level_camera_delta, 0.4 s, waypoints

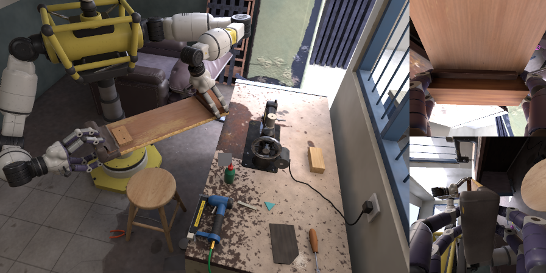R -473 956 926, 75 14 64, -11 99 -10, 82, tips 29 -49 234, 29 58 235, -29 58 235, -29 -52 235. L 62 961 1305, 31 93 18, -54 1 84, 202, tips 30 123 231, 29 -122 231, -29 -120 230, -29 122 229. Camera 1797, 2 69 72, 100 -3 0

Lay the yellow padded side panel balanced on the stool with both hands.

R441572456501501500485t500527492i500453488m500453487r500542488 L443571453500500502500t499471508i500550511m500537510r500461511
